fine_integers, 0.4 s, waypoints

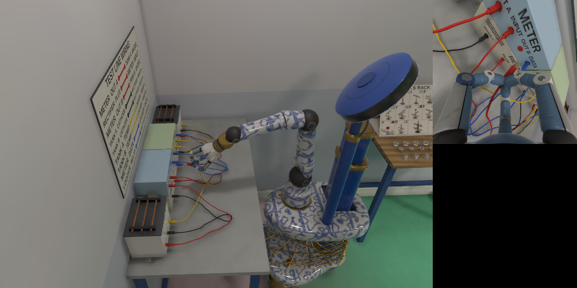R 581 38 167, 74 -3 -68, 29 -88 36, 1, tips 0 -9 133, 5 3 130, -8 6 133. Base. Camera 459 1096 1134, 1 -78 -63, -100 1 -3
58088,3839,16710,26153,6272,11370,69,0,-873,13255,514,344,13007,-805,615,13261,0,0,0

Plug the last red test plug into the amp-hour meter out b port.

62477,3832,13405,26137,6248,11315,0,0,195,12452,-576,-280,12110,577,-304,12046,14,3,-2
